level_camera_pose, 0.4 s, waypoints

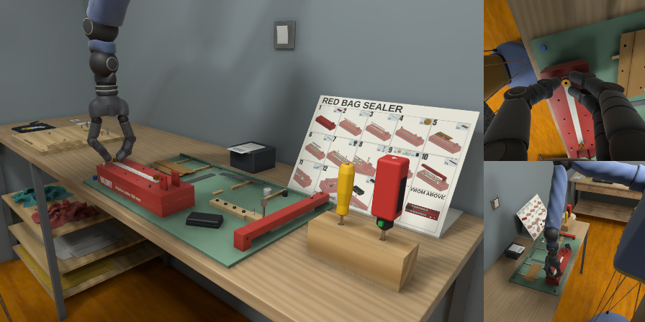R -384 308 1038, 0 100 -1, 87 0 49, 14, tips 0 -19 177, 15 18 178, -15 18 178. Camera 406, 0 30 95, 100 0 0
R404577510500600499587500549014t500500500i500500500m500500500

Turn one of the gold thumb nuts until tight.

R404577509500600499587501550000t500508500i500493500m500491500
